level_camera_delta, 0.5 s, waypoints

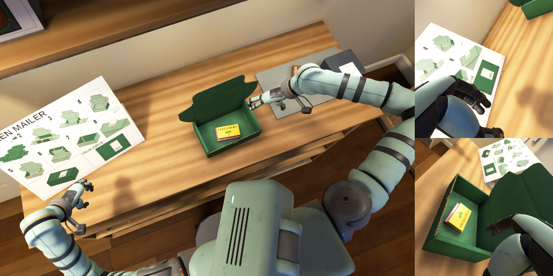R 181 880 414, -1 100 0, -100 -1 5, 81, tips 13 -17 99, 18 95 102, 3 97 101. L -400 865 110, 0 100 0, -9 0 -100, 31, tips 13 -17 104, 18 -61 105, 3 -61 105. Base. Camera 1826, -3 94 33, 100 3 0

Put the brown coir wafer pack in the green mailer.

R591497567500559500500t500493496i500509493m500506496 L500500500500500500499t500500500i500501500m500500500 B500500500
